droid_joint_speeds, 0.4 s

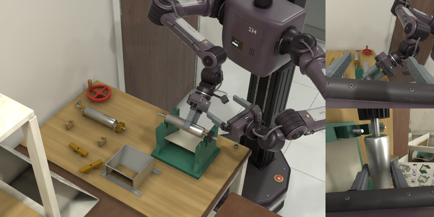R joints 105 7 -105 107 -69 -37 -96, 513 84 191, 72 19 -67, 65 17 74, 39. L joints 63 67 -46 86 -66 70 -136, 500 223 376, -6 -100 -7, -100 5 6, 110. Torso joints 670. Base. Camera 1428 953 1432, -49 -55 -67, -75 67 0

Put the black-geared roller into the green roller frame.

[-0.15, -0.05, -0.18, -0.07, 0.19, -0.19, -0.07, 1.00, 0.00, 0.00, 0.01, 0.00, 0.00, 0.00, 0.00, 0.00, 0.000, 0.000, 0.000, 0.000]
